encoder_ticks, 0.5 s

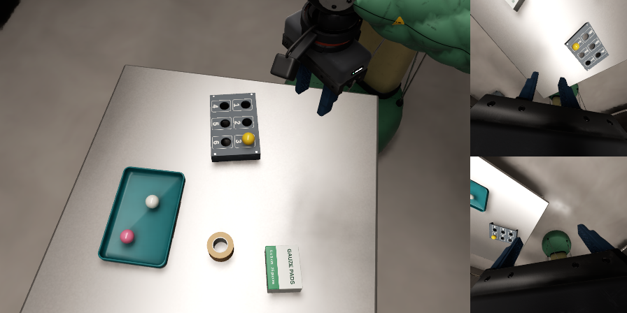R joints 93 26 -69 91 -87 112 -114, 804 -38 304, 0 0 -100, 0 -100 0, 110. L joints 82 66 -65 116 95 -108 50, 666 389 211, -1 0 -100, 0 -100 0, 40. Torso joints 598. Camera 953 625 672, -25 -42 -87, -82 57 -3
3110,2343,1260,3080,1059,3322,750,110,2986,2799,1313,3363,3130,819,2614,40,598

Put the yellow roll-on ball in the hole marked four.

3111,2342,1260,3080,1060,3323,751,110,2933,2711,1275,3330,3051,877,2650,40,597
